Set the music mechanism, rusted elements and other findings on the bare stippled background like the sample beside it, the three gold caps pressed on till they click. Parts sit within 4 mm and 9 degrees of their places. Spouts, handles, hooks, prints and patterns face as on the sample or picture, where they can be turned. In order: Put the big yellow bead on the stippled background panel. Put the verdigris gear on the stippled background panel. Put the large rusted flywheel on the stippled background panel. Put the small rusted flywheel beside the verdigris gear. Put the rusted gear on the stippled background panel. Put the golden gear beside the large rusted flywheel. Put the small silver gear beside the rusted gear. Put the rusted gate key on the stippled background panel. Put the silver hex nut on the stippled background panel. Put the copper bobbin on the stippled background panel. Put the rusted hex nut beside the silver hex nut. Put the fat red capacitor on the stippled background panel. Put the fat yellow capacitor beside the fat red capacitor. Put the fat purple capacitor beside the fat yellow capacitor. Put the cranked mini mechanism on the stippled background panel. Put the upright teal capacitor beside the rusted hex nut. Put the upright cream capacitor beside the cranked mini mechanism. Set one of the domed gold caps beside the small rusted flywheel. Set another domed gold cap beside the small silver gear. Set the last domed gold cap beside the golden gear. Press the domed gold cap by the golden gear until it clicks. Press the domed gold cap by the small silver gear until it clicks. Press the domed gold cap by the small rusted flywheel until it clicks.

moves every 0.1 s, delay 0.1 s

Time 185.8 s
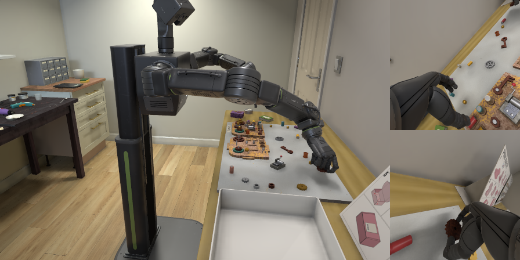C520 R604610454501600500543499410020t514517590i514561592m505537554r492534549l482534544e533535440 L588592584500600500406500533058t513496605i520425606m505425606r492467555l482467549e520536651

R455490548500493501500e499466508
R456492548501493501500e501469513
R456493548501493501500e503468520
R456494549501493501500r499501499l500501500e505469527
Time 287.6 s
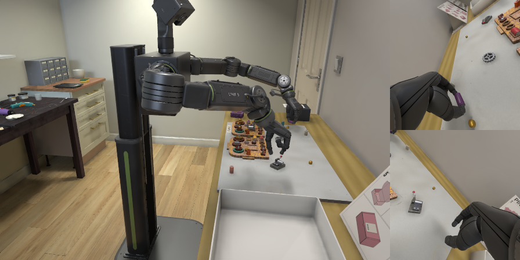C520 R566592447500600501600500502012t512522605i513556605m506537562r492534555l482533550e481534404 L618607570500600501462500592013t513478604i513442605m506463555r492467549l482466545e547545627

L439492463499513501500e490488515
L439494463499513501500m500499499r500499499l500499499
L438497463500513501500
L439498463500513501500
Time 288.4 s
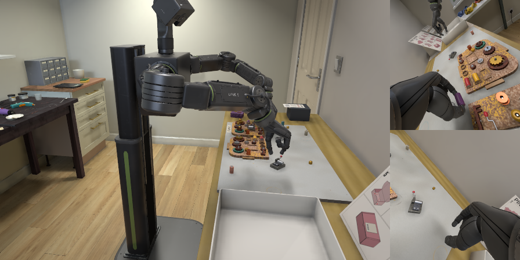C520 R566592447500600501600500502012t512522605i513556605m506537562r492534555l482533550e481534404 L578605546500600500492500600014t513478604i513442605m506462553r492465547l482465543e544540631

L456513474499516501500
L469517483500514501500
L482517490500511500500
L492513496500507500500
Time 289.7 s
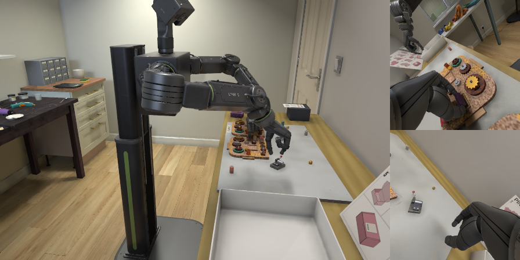C520 R566592447500600501600500502012t512522605i513556605m506537562r492534555l482533550e481534404 L563613537500600500517500599014t513478604i513442605m506462553r492465547l482465543e548545626

L499503501
L499504501
L499504501
hold
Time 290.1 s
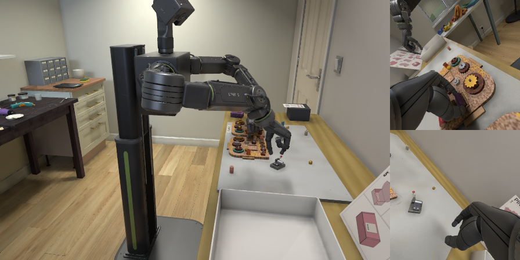C520 R566592447500600501600500502012t512522605i513556605m506537562r492534555l482533550e481534404 L563614537500600500517500599014t513478604i513442605m506462553r492465547l482465543e548545625

hold
hold
R501500504500492500500t500496500i500505500 L499501500t500496499i500504499
R503501508500484500500t500490500i500510500 Lt500501500i500501500
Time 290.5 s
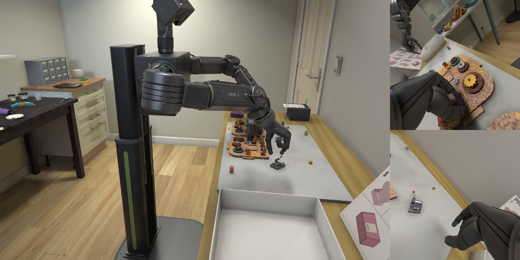C520 R566592447500600501600500503014t512521605i513558606m506537562r492534555l482533550e481534404 L563615537500600500517500599014t513479604i513442605m506462553r492465547l482465543e548545625

R505501511500477500500t500488500i500512500 Li500499500
R506502512500475499500 L500500501t500501500i500498500
R506502513500475499500 L499493501500499500500t500501500i500497500
R506503513500475499500 L500484501500497500500t500502500i500496500
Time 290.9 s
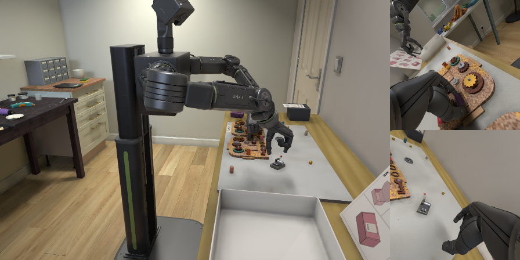C520 R568593450500600500595500531031t512510605i513569606m506537562r492534555l482533550e483533404 L563614537500600500517500599017t513481605i513440605m506462553r492465547l482465543e548545625

R505503513500476500500 L500474503500491500500t500503500i500496500
R506503513500476500500e511499502 L502470507500484500500t500504500i500498500m500501503r500501503l500500501e492479512
R506503514500475500500e519496506 L504469512500479500500m500501506l501502503
R506503515500475500500 L507472516499477500500m500501506r500501506l500502504
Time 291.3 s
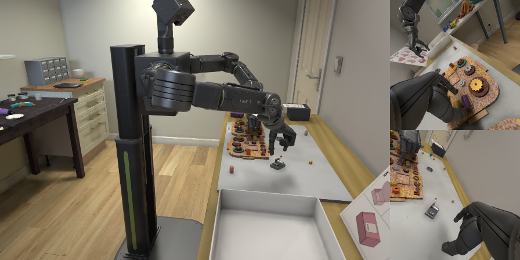C520 R571595455500600501582500557031t512509605i513569606m506537562r492534555l482533550e489533406 L564605539500600500502500600022t513484605i513437605m506463556r492466549l482466544e545539629

R507504515500475500500 L509475521500476500500m500500505l500501502
R507505515500475499500 L512478525500476500500m500500504l500500501
R506506514500475499500 L514481529500476500500r500500502l500500501
R506506514500475499500 L515484532500477500500
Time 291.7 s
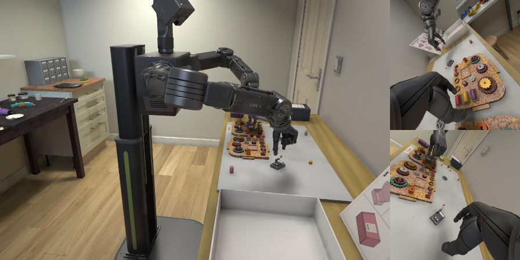C520 R573596460500600500562500578031t512509605i513569606m506537562r492534555l482533550e496534408 L568598546500600500474500596022t513485605i513437605m506463562r492466554l482467547e539535637

R506506514500476500500 L516487535500477500500r500500502l500500501
R506506514500476500500 L517489537500477500500l501500503
R506506513500475500500 L518491538500476500500
R506506513500475499500e526506515 L518493538501476500500
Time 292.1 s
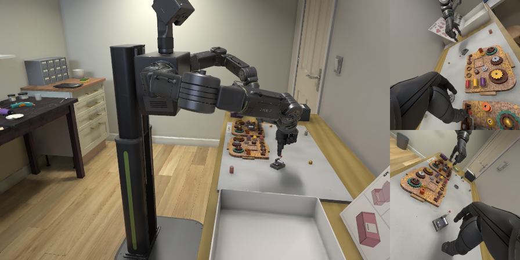C520 R575598464499600500541500591031t512509605i513569606m506537562r492534555l482533550e502536411 L573594557500600499451500587022t513485605i513437605m506463562r492466556l482467549e532535643

R506507513500475499500 L518494538501477500500
R506507513500476500500 L517495537501477499500
R505507512500476500500 L517497536500477499500
R505508511500476500500 L516498534500476500500e487500507
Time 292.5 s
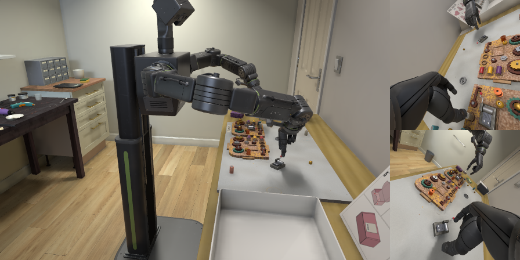C520 R578601468499600500512500599031t512509605i513569606m506537562r492534555l482533550e510539416 L580592570500600500429500571022t513485605i513437605m506463562r492466556l483467550e524537648

R504508510500475500500 L515499532500476500500
R504509510500475500500 L513499529501477500500
R504509509500475500500 L511499524501477500500
R504509509500476499500e523506524 L509499519501478499500
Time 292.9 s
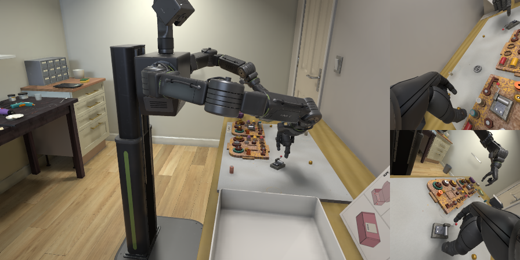C520 R580604472499600500479499598031t512509605i513569606m506537562r492534555l482533550e521543424 L586592581499600500411500545022t513485605i513437605m506463562r492466556l483467550e519537651

R503509507500476499500e523504525 L505499512500484499500
R502509506499476500500e522497527
R501510506499475500500e523493530
R501509505499477500500e524484534 L499500500e502500499
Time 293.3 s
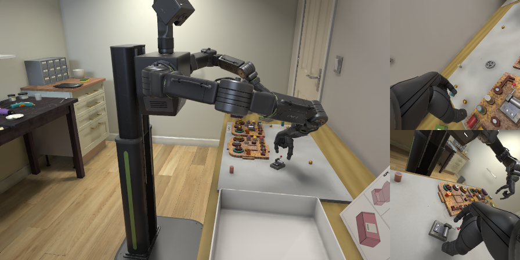C520 R581608474499600500452500588031t512509605i513569606m506537562r492534555l482533550e528543433 L588592584500600499405501532022t513485605i513437605m506463562r492466556l483467550e519537652

R501506503500484500500e517484527
hold
R499500499500497499500
hold
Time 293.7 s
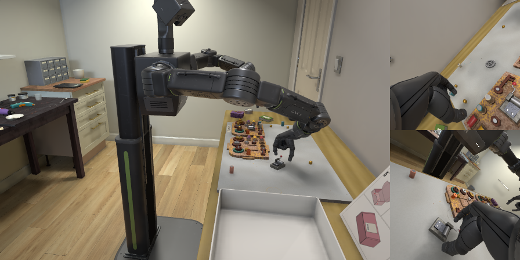C520 R582609475499600500440500580031t512509605i513569606m506537562r492534555l482533550e532539439 L588592585500600499405500532022t513485605i513437605m506463562r492466556l483467550e519538652

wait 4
L499499499
hold
hold
R494503501
R490507502
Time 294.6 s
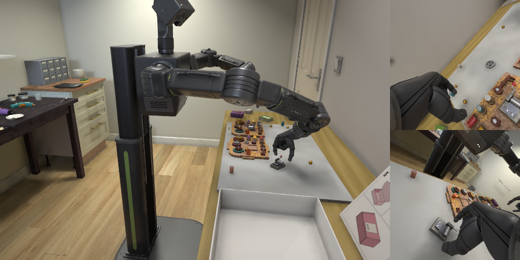C520 R582610475500600500440500580031t512509605i513569606m506537562r492534555l482533550e532539439 L588592584500600500405500533022t513485605i513437605m506463562r492466556l483467550e519538652

R488513502
R490516501
R493517500
R497516500
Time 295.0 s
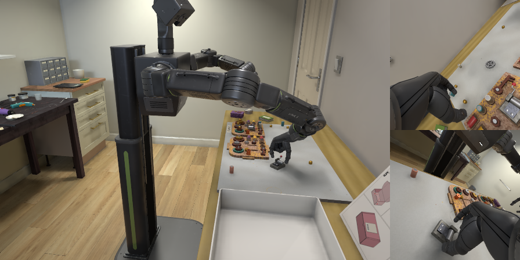C520 R578614476500600500440500580031t512509605i513569606m506537562r492534555l482533550e531541437 L588592584500600499405500533022t513485605i513437605m506463562r492466556l483467550e519538652

R498513500
R499509500
R499505499
R499502499
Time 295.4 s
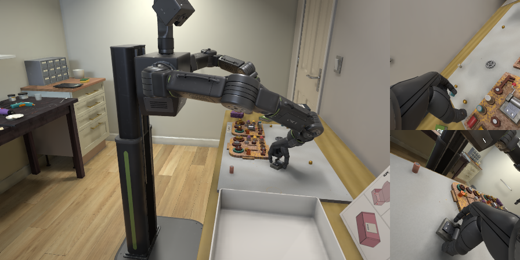C520 R578618476500600500440500580031t512509605i513569606m506537562r492534555l482533550e532543437 L588592584500600500405500533022t513485605i513437605m506463562r492466556l483467550e519538652

hold
hold
R499499499t501503500i500498500
R500497498t501506500i500495500
hold
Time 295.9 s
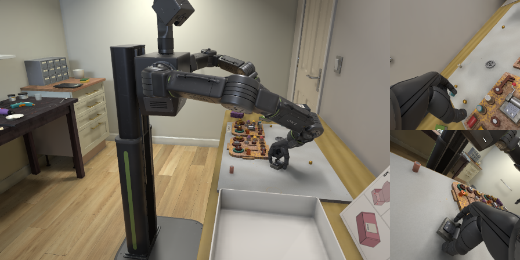C520 R578618476500600500440500580030t512510605i513569605m506537562r492534555l482533550e532543438 L588592584500600499405500533022t513485605i513437605m506463562r492466556l483467550e519538652

Rt500505500i500495500
Rt500505500i500495500
Ri500495500
Rt500500499i500497500
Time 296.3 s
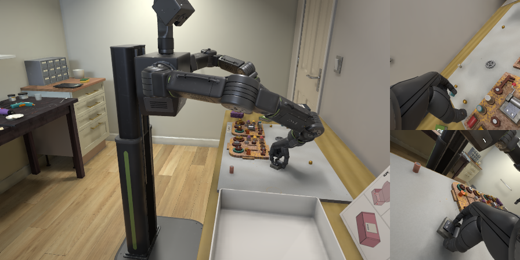C520 R578618475500600500440500580021t513516605i513563606m506537562r492534555l482533550e531543437 L588592584500600500405500533022t513485605i513437605m506463562r492466556l483467550e519538652

Rt500505499i501494499
Rt500512498i501489498m500500498r500500498l500500498
R499498500t501517496i502485496m500500497
R498494500500502500500r500500497
